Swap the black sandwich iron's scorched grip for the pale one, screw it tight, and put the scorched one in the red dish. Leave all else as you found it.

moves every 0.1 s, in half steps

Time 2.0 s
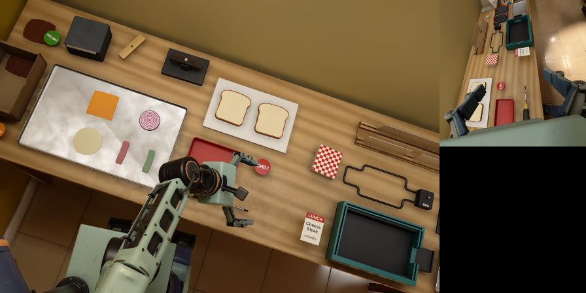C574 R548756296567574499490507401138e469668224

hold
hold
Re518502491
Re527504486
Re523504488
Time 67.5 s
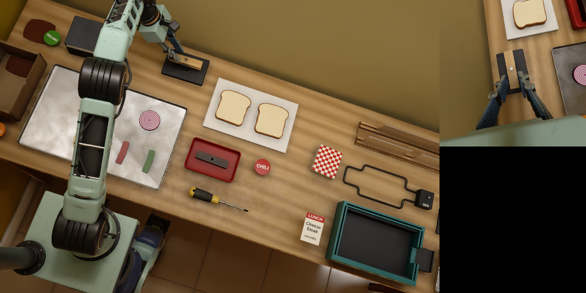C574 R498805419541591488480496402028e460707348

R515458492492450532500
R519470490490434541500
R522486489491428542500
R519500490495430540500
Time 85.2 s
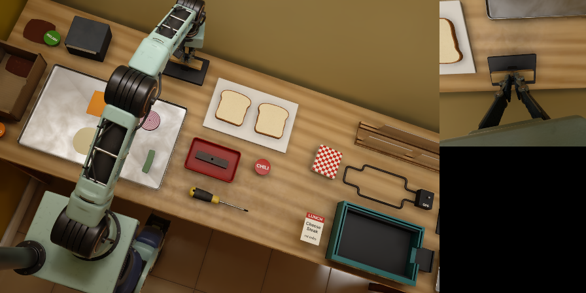C574 R506809418500600500402500519010e475705342

R497500497500610500500
R497500497500610500500
R497500497500610500500
R497500497499610502500
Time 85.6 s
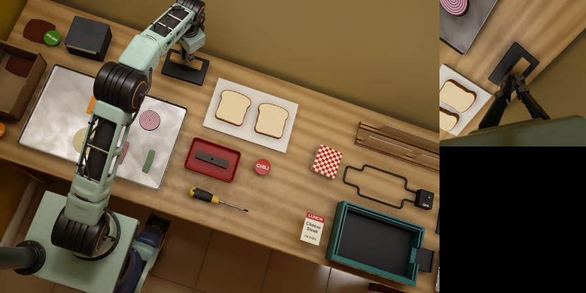C574 R506809418500600501448500585010e470705344

R496500499499608502500
R496500499500610500500
R496500499498610499500
R496500499500610500500
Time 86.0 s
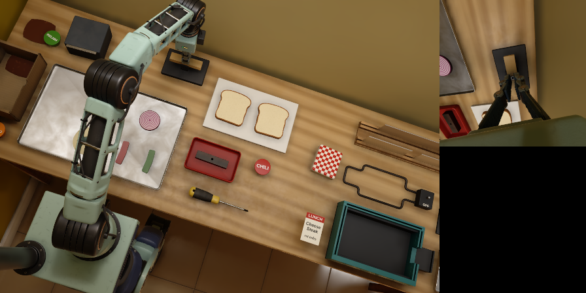C574 R506809417500600500529500596010e465707347

R496500499500602500500
R496500499500574500500
R497500500500538500510
R497498500499504502508
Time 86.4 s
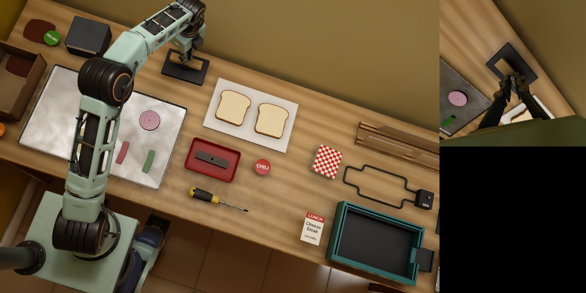C574 R506809417500600500568500573015e461708348

R497498500499478502500
R500500500500440500500
R500500500500408500500
R500498500500394500500
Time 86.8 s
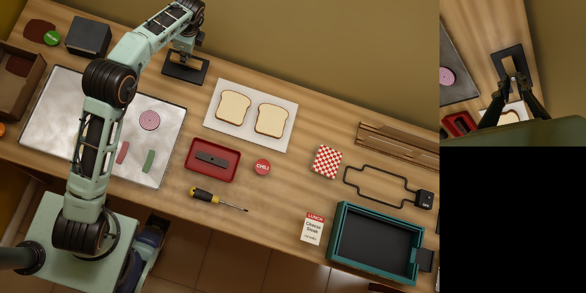C574 R505808417500600500523500597018e464707347

R500500500500388500500e518494491
R501500498500390500500
R500500500500390500500
R500500500500392500500
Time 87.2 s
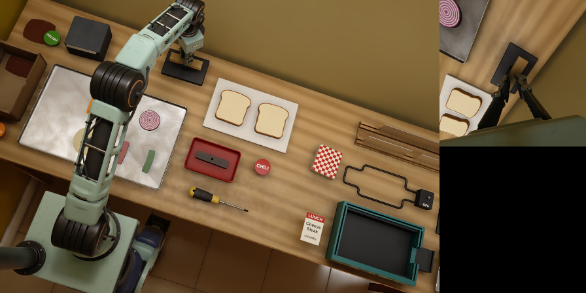C574 R505808417500600500444500583018e468705345

R500500500499388502500
R500500500499390502500
R500500500500392500500
R500500500500390500500
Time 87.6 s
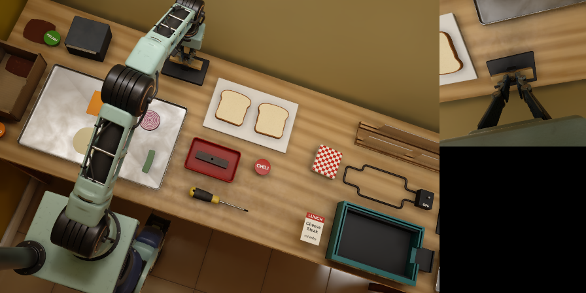C574 R505808417500600500401500513018e473705343

R500500500500390500500
R502500501500390500500
R500500500500392500500
R500500500499390502500
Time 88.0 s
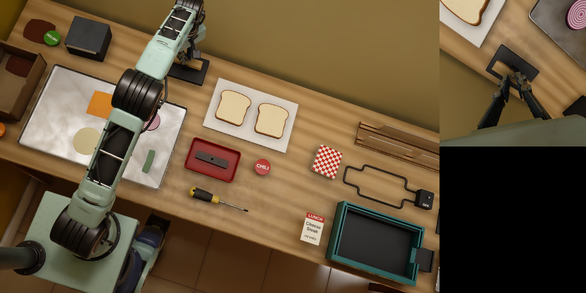C574 R505808417500600500424500436018e479705340

R500500500499390502500
R500500500500390500500
R500502500500390500500
R500502500500388500500
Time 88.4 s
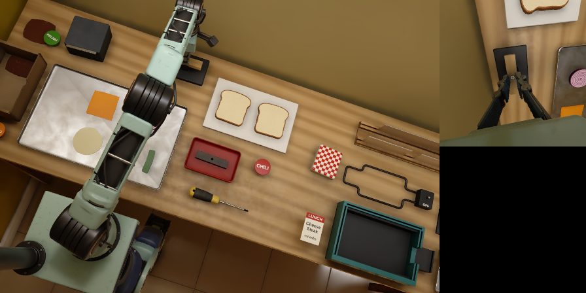C574 R505808417500600500496500400018e484707338

R500502500500398500500
R500502500500438500500
R500500500500476500500
R500500500
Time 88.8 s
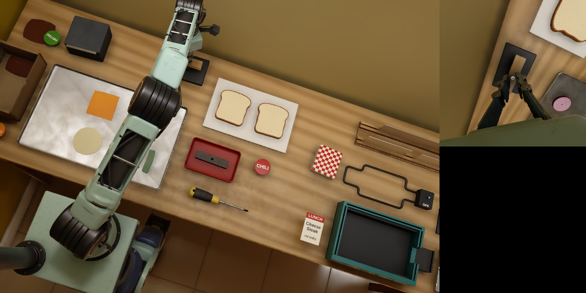C574 R505809417500600500535500406018e487708337

R500500500500500500482
hold
R500500500
hold
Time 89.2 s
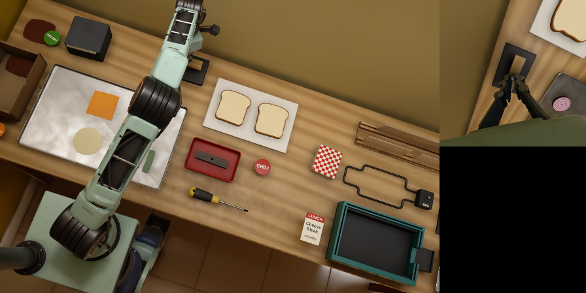C574 R506809417500600500535500406010e487708337

hold
hold
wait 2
R500500500500548500500
R500500500500594500500
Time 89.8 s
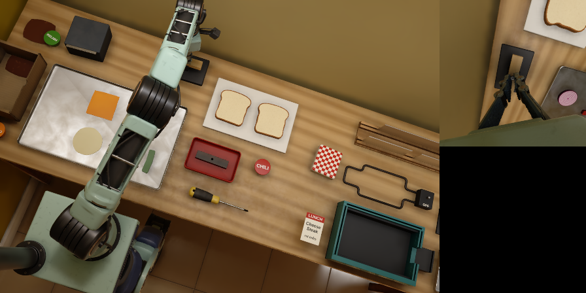C574 R506809417500600500512500401009e486707337

R500500500500610500500
R500500500500610500500
R500500500500610500500
R498500499500610500500
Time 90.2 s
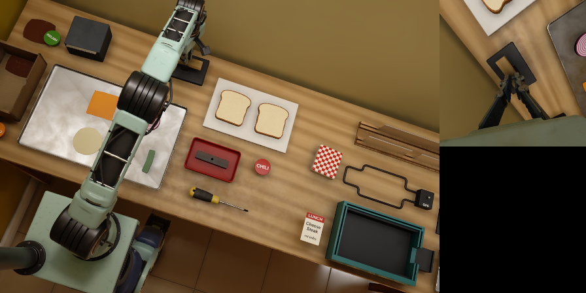C574 R506809417500600500434500425010e481706339

R498500499498610499500
R498500499498610499500
R498500499500608500500
R498500499500610500500
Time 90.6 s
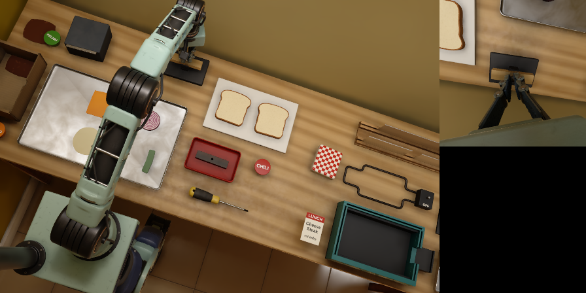C574 R506809418500600501400500498010e476705342

R498500499500612500500
R498500499498612499500
R498500499500608500500
R498500499500610500500
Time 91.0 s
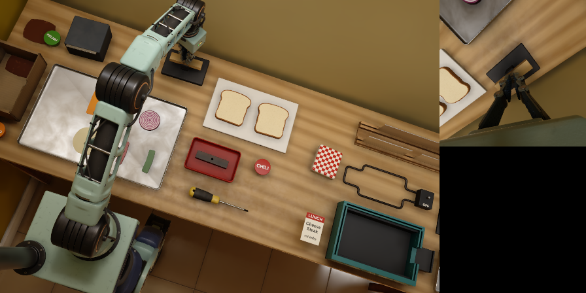C574 R506809417500600500432500573010e471705344

R496500499500610500500
R496500499500610500500
R496500499500610500500
R497500500500610500500
